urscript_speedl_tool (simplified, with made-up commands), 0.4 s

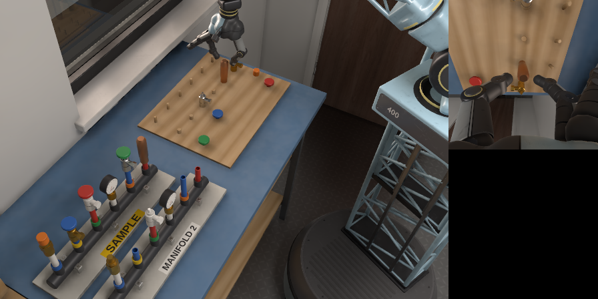R 27 1031 1331, -4 100 2, -88 -4 48, 42, tips 0 -34 176, 30 125 157, 0 31 178, -30 124 157. Base. Camera 1154, 2 75 66, 100 -2 0

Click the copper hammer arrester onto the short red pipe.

speedl(in_tool([-0.003, -0.002, 0.062, 0.00, 0.00, 0.00]), a=5)
rq_move(185)
set_thumb([0.000, 0.000, 0.000])
set_index([0.000, 0.000, 0.000])
set_middle([0.000, 0.000, 0.000])
set_ring([0.000, 0.000, 0.000])
set_base([0.000, 0.000, 0.000])
